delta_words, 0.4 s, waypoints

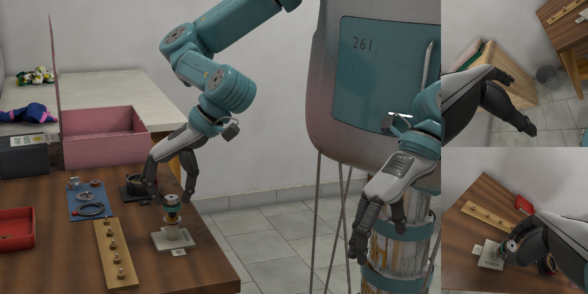R -87 412 912, 0 100 0, -100 0 2, 32, tips 15 24 124, 24 70 125, 6 71 125. L 241 406 742, 0 100 0, 75 0 66, 96, tips 15 12 123, 21 -106 124, 4 -106 125. Camera 1306, 0 33 94, 100 0 0

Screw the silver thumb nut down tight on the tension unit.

R left 1 away 1 ccw 44 open 1t500500500m501499500 L left 1
